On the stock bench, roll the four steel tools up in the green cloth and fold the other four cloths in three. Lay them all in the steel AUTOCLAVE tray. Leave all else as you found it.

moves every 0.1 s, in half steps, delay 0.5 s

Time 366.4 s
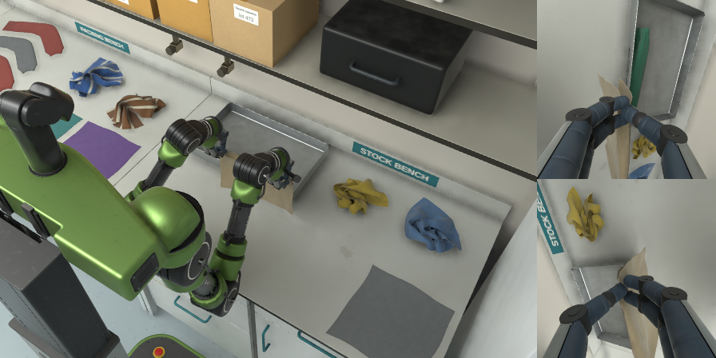C550 R510803499520593531443537427000t500492645i512505646m488503647e462820415 L462803529520593531550463578000t500502644i512495646m488497646e387817468

R502492558509496493500 L500490560509498493500
R501490568511496493500 L501490566511498493500
R503492570511496493500 L501492570511498493500
R505494572511496493500 L505494572513498493500
R509496569511496493500 L507496572513498493500
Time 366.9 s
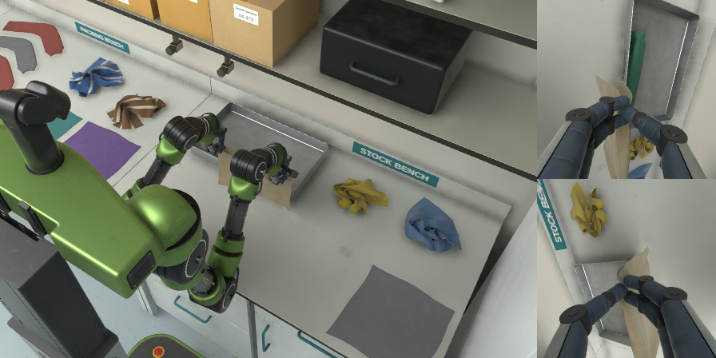C550 R508802503522592533444539427000t500492645i512505646m488503647e461820417 L461802534521592533549461578000t500502644i512495646m488497646e386817469

R511498571513498491500 L511496571513498491500
R511500571513498491500 L511500571511498491500
R513502571513498491500 L513502571511498491500
R515504569511498493500 L513504571511498491500
R517506569511498493500 L515506569511498491500
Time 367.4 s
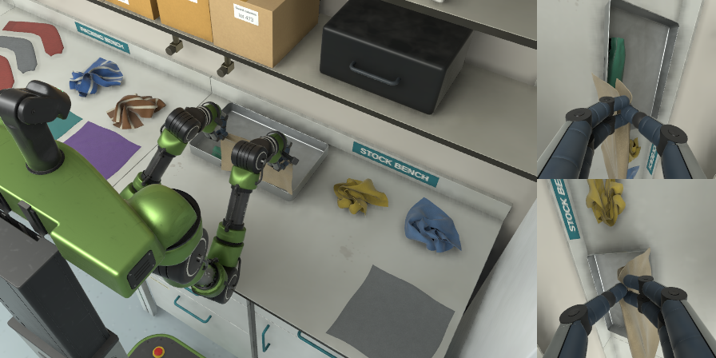C550 R510801517525588539448547429000t500492645i512505646m488503647e462818423 L462801547525588540546453575000t500502644i512495646m488497646e387816473

R519508568511498493500 L519508568513498491500
R521512566511498491500 L521512566511500493500
R523514566511500493500 L523516566511500493500
R524520562509500493500 L525518564510500495500
R526526560508500495500 L526526560508500495500
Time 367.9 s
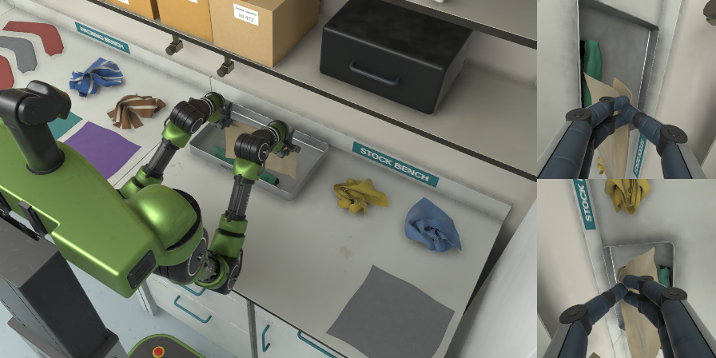C550 R513801532529584546451555432000t500492645i512505646m488502646e463816428 L465801562529584546543445572000t500502644i512495646m488497646e388815477

R526532554506500495500 L524532554
R523534548506500497500 L523536546504500496500
R520534538 L520534538504500498500
R517530528504500498500 L515530529504500498500
R512522519 L510522521
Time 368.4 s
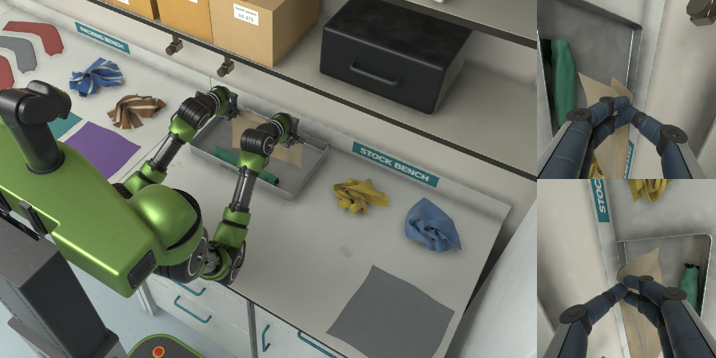C550 R517804545533579552455561435000t500492645i512505646m488502646e465813433 L470804576532579552540439568000t500502644i512495646m488498646e389813482

R507514511 L505514512
R502506504
hold
hold
hold
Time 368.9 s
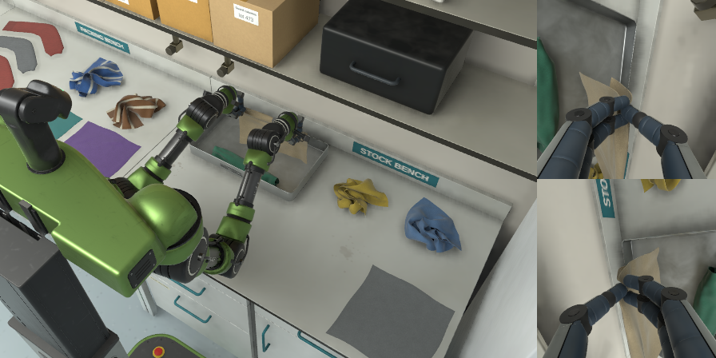C550 R522811554534577554456564437000t500492645i512505646m488502646e467811437 L474811584534577554539437567000t500502644i512495646m488498646e391810485

hold
hold
R500498498
hold
hold
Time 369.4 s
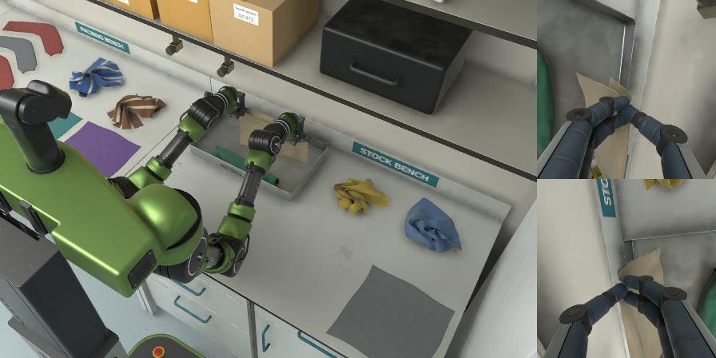C550 R523812555534577554456564437000t500492645i512505646m488502646e467810438 L475812586534577554538436567000t500502644i512495646m488498646e391810486

hold
hold
hold
hold
hold
hold
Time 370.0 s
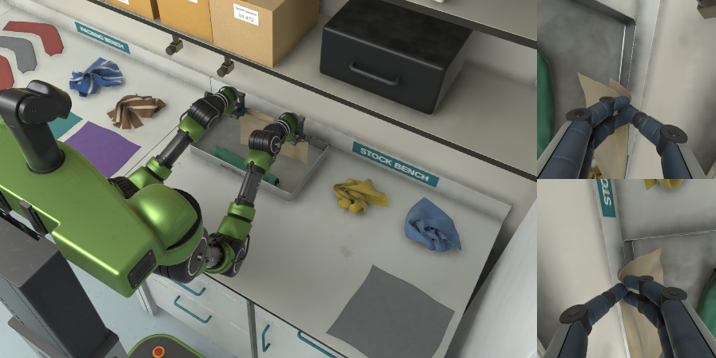C550 R523812555534577554456564437000t500492645i512505646m488502646e467810438 L475812586534577554538436567000t500502644i512495646m488498646e391810486

hold
R502506500 L500506502
R504516504 L503516506
R507526509 L505526510502498500500
R507530513 L507530513
R510532517 L510532515
R510530517 L512530517
R512530519 L512530519
R514526521 L512528521500500498500
R514526523 L512526523
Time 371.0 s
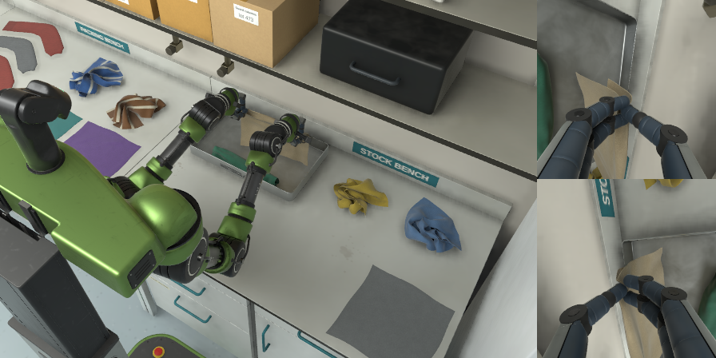C550 R524816557534577554456564437000t500492645i512505646m488502646e467810438 L476816587534577555538436567000t500502644i512495646m488498646e392810486

R514524523 L515526525
R514524523 L515524525
R515524525 L515524525
R515524525 L515524525
R514524523 L515524525
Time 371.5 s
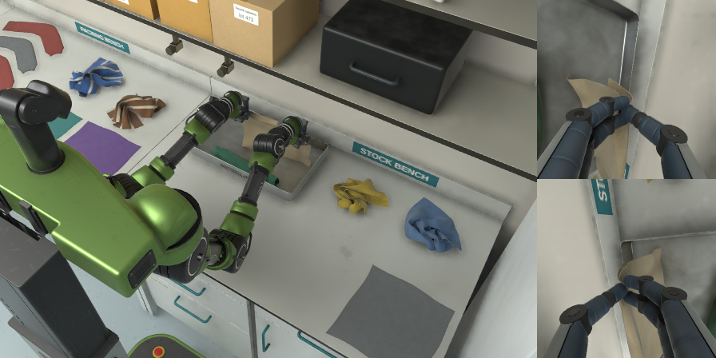C550 R526821561534577554456564437000t500492645i512505646m488502646e468809440 L478821591534577555538436567000t500502644i512495646m488498646e393809488

R514524523 L515522525
R514526523 L514524523
R514524523 L514524523
R514524523 L514526523
R514526523 L512526523
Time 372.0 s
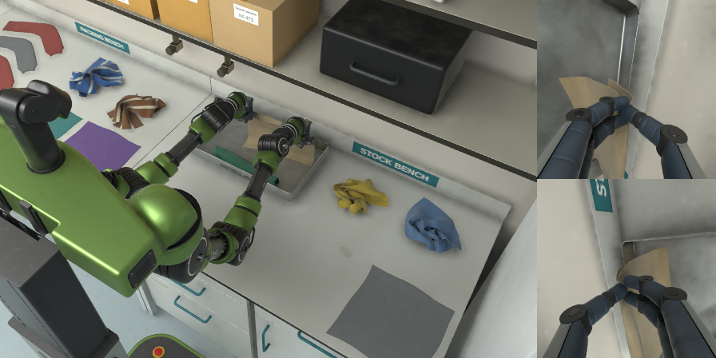C550 R529827566534577554456564437000t500492645i512505646m488502646e470806444 L481827596534577555537436567000t500502644i512495646m488498646e395806491

R514526523 L512526523
R514526523 L512526523
R514524521 L514524523
R514522519 L512522521
R512520517 L510520517
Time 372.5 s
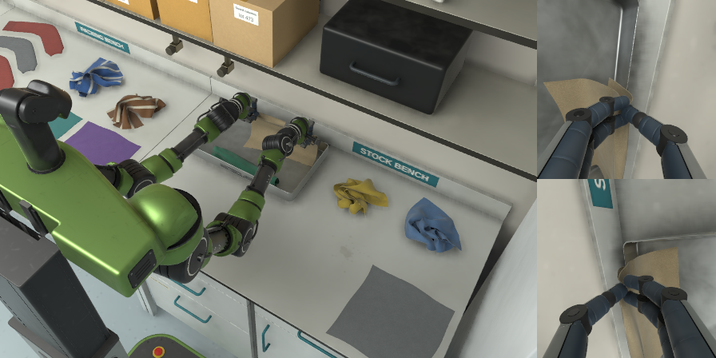C550 R532832571534577554456564437000t500492645i512505646m488502646e473802448 L485832601534576555537436567000t500502644i512495646m488498646e399801495

L505512512
hold
R500498498
hold
hold
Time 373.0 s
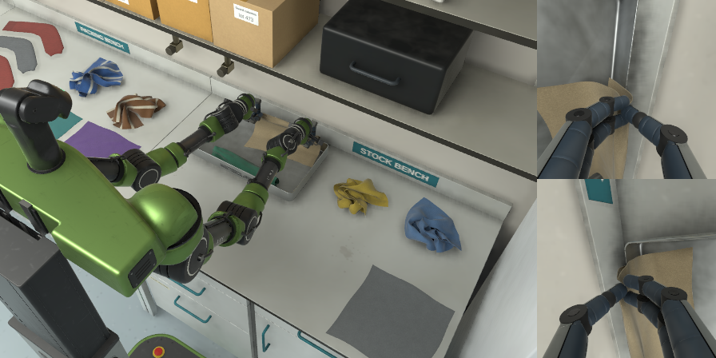C550 R536838576534577554456564437000t500492645i512505646m488502646e475796454 L488838606534576555537435567000t500502644i512495646m488498646e403796500

hold
hold
hold
R499494494 L495494494
R499492492
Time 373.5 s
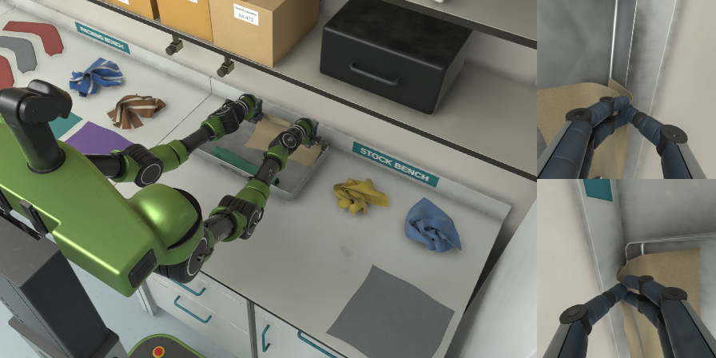C550 R536839577534577554456564437000t500492645i512505646m488502646e477793457 L489839608534576555537435567000t500502644i512495646m488498646e404793502

hold
L495494494
R497496494
hold
hold
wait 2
